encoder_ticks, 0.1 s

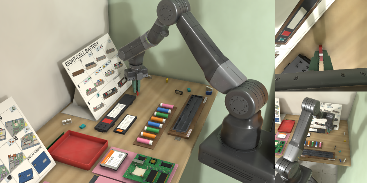R joints 3 59 66 0 55 22, 664 -99 24, 0 0 -100, -42 -91 0, 9. Torso joints 456. Base. Camera -291 1043 842, 56 -67 -49, -77 -64 -1
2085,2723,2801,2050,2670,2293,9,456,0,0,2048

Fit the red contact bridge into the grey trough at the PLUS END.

2085,2719,2801,2050,2673,2293,0,456,0,0,2048
